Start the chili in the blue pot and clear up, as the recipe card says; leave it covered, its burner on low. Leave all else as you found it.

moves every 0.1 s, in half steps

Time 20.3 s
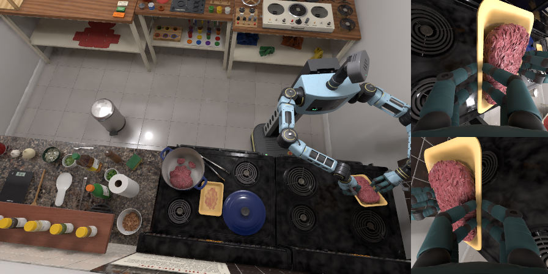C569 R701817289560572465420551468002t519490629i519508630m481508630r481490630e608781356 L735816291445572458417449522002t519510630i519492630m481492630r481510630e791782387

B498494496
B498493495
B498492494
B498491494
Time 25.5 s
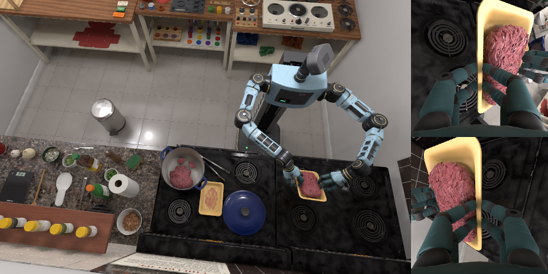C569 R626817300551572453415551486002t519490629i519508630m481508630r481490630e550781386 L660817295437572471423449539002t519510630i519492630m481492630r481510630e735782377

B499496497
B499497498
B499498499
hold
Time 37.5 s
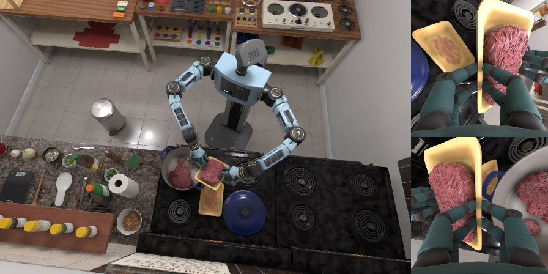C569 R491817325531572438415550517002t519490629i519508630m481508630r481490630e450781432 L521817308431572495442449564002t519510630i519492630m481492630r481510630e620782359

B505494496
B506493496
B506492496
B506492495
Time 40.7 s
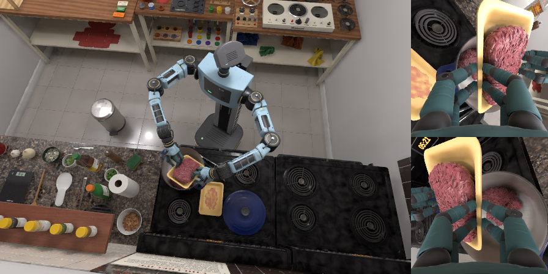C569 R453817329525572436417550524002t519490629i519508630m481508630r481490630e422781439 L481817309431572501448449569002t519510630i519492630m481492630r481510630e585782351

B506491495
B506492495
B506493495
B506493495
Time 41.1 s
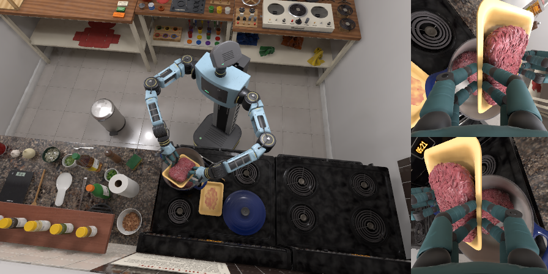C569 R447817330525572435418551525002t519490629i519508630m481508630r481490630e417781441 L475817310431572502449449570002t519510630i519492630m481492630r481510630e579782350

B505494496
B504494497
B503496497
B503497498
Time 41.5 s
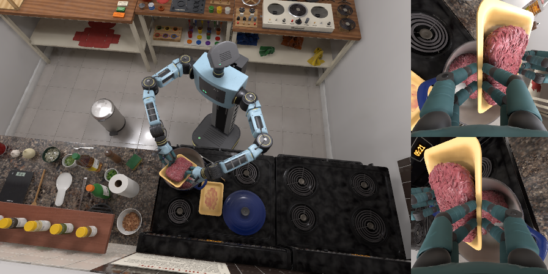C569 R443817331524572435418551526002t519490629i519508630m481508630r481490630e414781442 L471817311431572503450449570002t519510630i519492630m481492630r481510630e575782349

B502498499
hold
hold
hold
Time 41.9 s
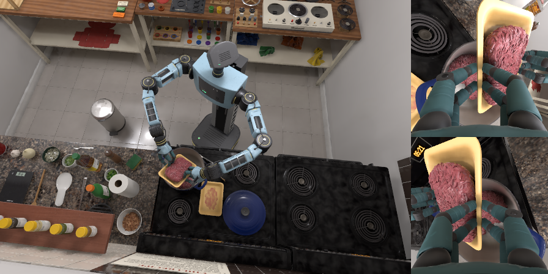C569 R442817330524572435418551526002t519490629i519508630m481508630r481490630e413781442 L470817310431572503450449570002t519510630i519492630m481492630r481510630e574782349

R493498496493500505500 L494498495493500505500
R483498483487500510500 L483498483487500510500
R469498469476500517500 L470498467477500515500
R461500460469500521500 L462498458469500521500
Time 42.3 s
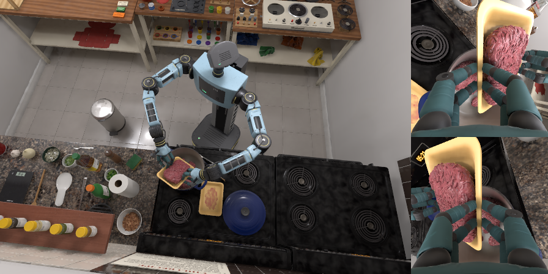C569 R439817326520568429415547522002t519490629i519508630m481508630r481490630e414782441 L467817306427568497453452574002t519510630i519492630m481492630r481510630e573783349

R462500461464500525500 L464500462464500525500
R469502469463500526500 L472500472462500528500
R480502483461500525500 L483502483463500529500
R491504495460498524500 L492504494463502529500
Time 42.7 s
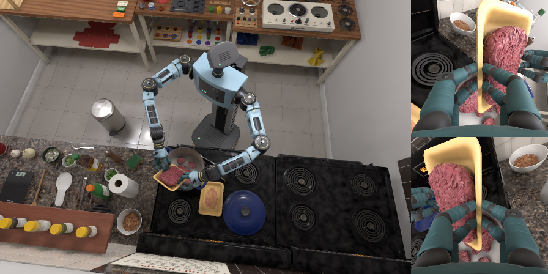C569 R434817320511553416408538512002t518490629i519508630m481508630r481490630e413784442 L462817300417553485460462583002t519510630i519492630m481492630r481510630e573787349

R497504503460494524500 L500506500465506530500
R502504507458492523500 L503504505463508532500
R505502509458490523500 L505502507465508533500
R508502512458490523500 L507500511465510530500
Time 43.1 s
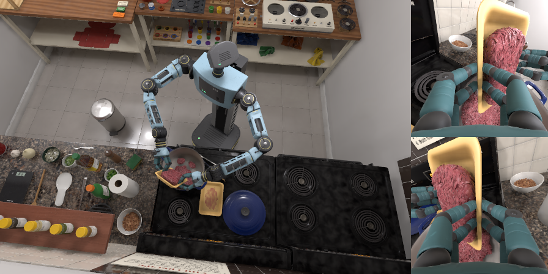C569 R434818320509533406404526500002t518490629i519508630m481508630r481490630e410791446 L462818300408533479470474592002t519510630i519492630m481492630r481510630e578794351

R510500516460490524500 L509500515465510530500
R512500517460490524500e513612529 L510500519465510530500
R512500520461490525500e527624530 L511500522463508529500
R513502521461492525500e546634530 L511502525463508529500
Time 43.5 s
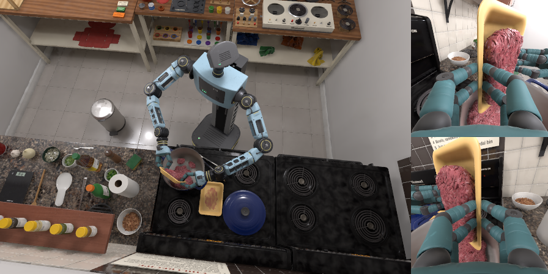C569 R436818323512513402401511490002t518489630i519507630m481507630r481490630e411809451 L464818303403513480478489597001t519510630i519492630m481492630r481510630e582808355

R512502523460494527500e560628528 L512502526462506528500
R514504524461498525500e565612525 L512502526464504528500e477614556
R512502520467500522500e557582519 L508498525468502526500e462610562
R509502518473500517500t500518491i500473483m500473483e544554510 L509502518476500519500e454600563
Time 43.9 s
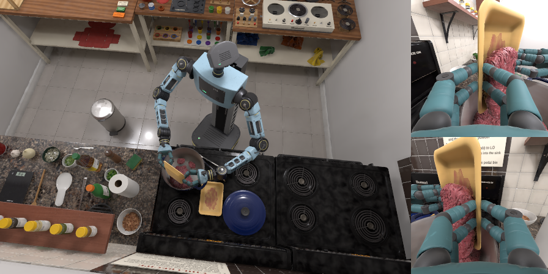C569 R438818326513494401401494488002t519489630i519507630m481507630r481489630e420828456 L466818306402494481481506598001t518510630i519493630m481493630r481510631e580825363

R505502509484500510500t500513494i500480489m500480489r500522488e526528503 L507502511485500511500e460566545
Rt500504499i500495497m500495497r500508496 L503504505
Rt500497501i500507501m500506501r500497500
Rt500496501i500508501m500508501r500496500
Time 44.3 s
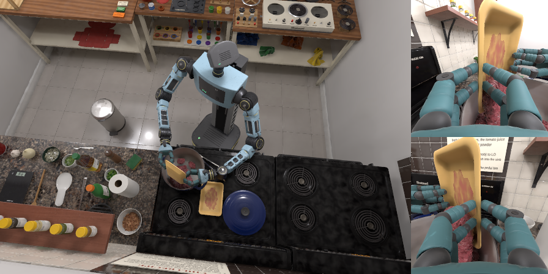C569 R438818327513490401401490488007t519487631i519510630m481510630r481487631e424832457 L466818306402490481480510598001t519510630i519493630m481493630r481510631e576833369

Rt500496501i500508501m500508501r500496500
R501498506i500504501m500505501
R500498513t500499500m500501500r500499500
R501498521t500494500i500506500m500506500r500494500
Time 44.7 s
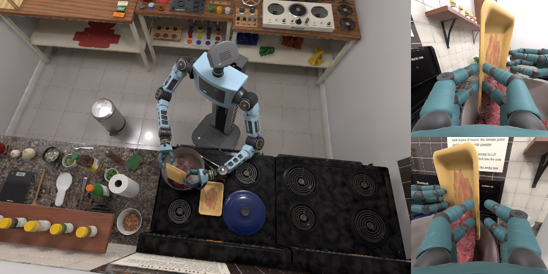C569 R438818327513490401401490488016t519484631i519516631m481516631r481484631e423832458 L467818307402490481480510598000t518510630i519494629m481493630r481509630e576834369

R499498538t500488500i500512500m500512500r500488500
R499494551
R496484564e492520553 Li500525484
R494476570e494520555
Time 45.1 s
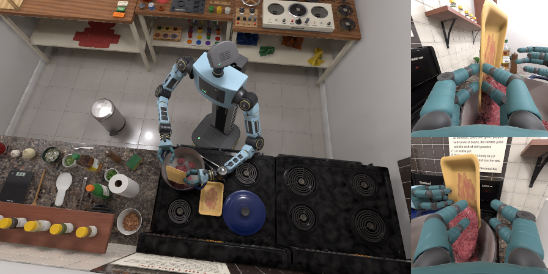C569 R438817336513490401401491488038t519472631i519527631m481527631r481473631e422835464 L466818307402490481480510598000t518510630i519495629m481494629r481509630e576834369

R493474562e498516547
R495478547e498510537
R497484529
hold
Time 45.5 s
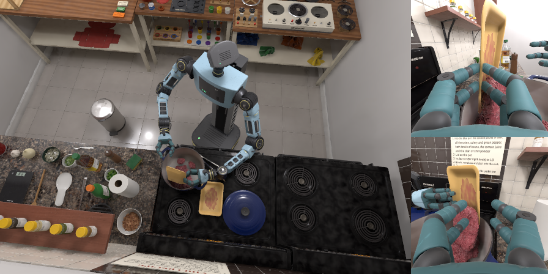C569 R437814343513490401401491488039t519472631i519528631m481528631r481472631e422837472 L466818307402490481480510598000t518510630i519495629m481494629r481509630e576834369

hold
hold
R498484519t500495500i500506500m500506500r500494500 L507496511
R497466539t500483500i500518500m500517500r500482500e497504523 L512492520501500498500e514504509
R493440569t500472500i500529500m500529500r500471500e490502544 L520488532e526506516
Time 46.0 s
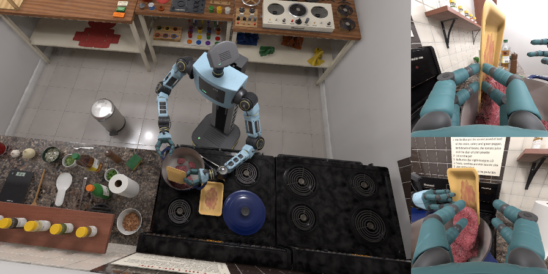C569 R437812345513490401401491488051t519466632i519533632m481533631r481467631e422837474 L467818307402490481480510598000t518510630i519495629m481494629r481509630e577834370

R488420591t500468499i500530500m500529500r500471501e481494557 L527482543504500498500e533508519
R479412602502504501500i500524499m500524499r500476500e472482565 L532476547504500498500e540500520
R467414603506508499500r500486499 L530470545505500497500
R439424590513518500500 L527464540505500497500i500524485
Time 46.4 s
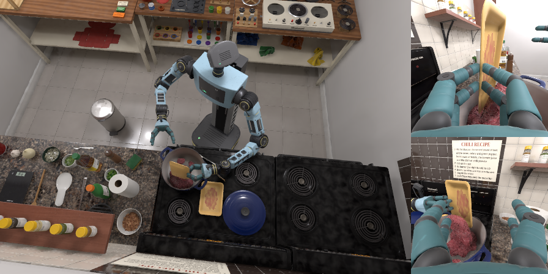C569 R433798361511492401401490490112t519435631i519564631m481563631r481436632e418836485 L472815314402492481480508598000t518509630i519495629m481494629r481509630e584834373

R411432577521526499500t500499500 L522460533507500495500
R391440566526532500500 L513450521512502492500
R383442564527534499500 L505440509516502490500
R381440563527534499500 L507442498524498486500
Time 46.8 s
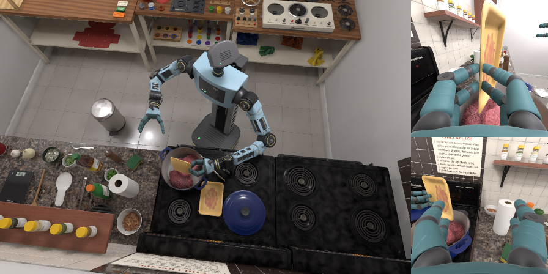C569 R417788373495505400400491504112t519434631i519566631m481566631r481434631e411827492 L475807319402497481481502598000t518509630i519495629m481494629r481509630e593823368

R380440564527534499500e451416532 L518456491534494484500
R381440563527534499500e456412528 L536478488545490480500
R381440563527532499500e464418522 L551496485555486478500
R382440561527532499500 L558508486560484477500
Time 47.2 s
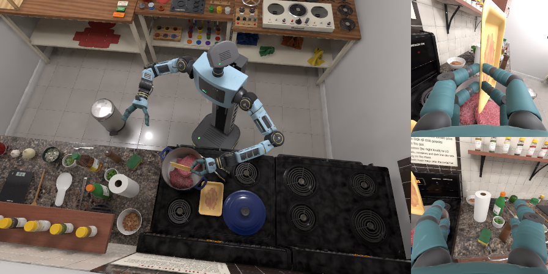C569 R396778384477521405403490522112t519434631i519566631m481566631r481434631e403813497 L479802316404513477475482595000t518509630i519495629m481494629r481509630e600805363

R382442558526530500500 L561514485563482477500
R381444557524530499500 L560516484563482477500
R380444554523530501500 L558514486560482477500
R379444553523528501500 L550512487549484481500
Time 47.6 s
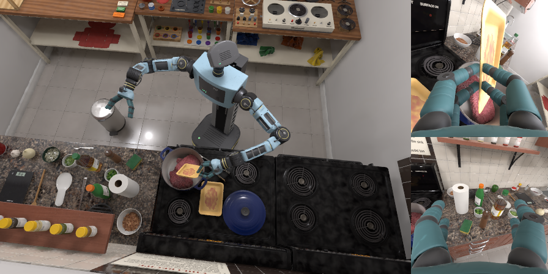C569 R375769394461535415408486536112t519434631i519566631m481566631r481434631e400802497 L489805313409535476461454580000t518509630i519495629m481494629r481509630e605796365

R379444553523528501500 L538510492538488485500
R379444553521528499500 L524504496523494491500
R384446550521528499500 Lm500525484
R402454541517524501500
